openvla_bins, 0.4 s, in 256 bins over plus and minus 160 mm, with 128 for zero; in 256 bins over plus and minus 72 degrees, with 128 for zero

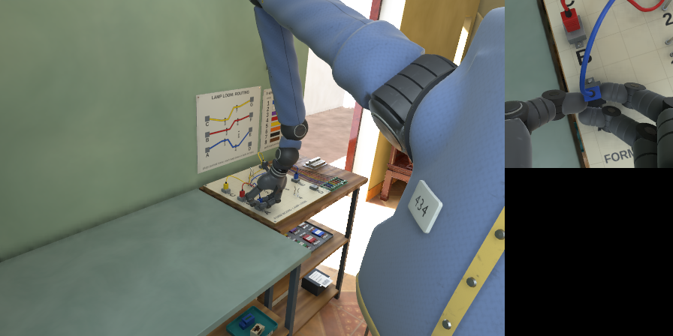R 26 139 1311, -34 69 64, 88 -1 48, 0, tips 0 -13 159, 15 20 160, -15 -1 156. Base. Camera 684, 5 -92 -40

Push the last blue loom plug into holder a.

128 127 128 128 128 128 0 128 128 128 128 128 128 128 128 128 128 128 128
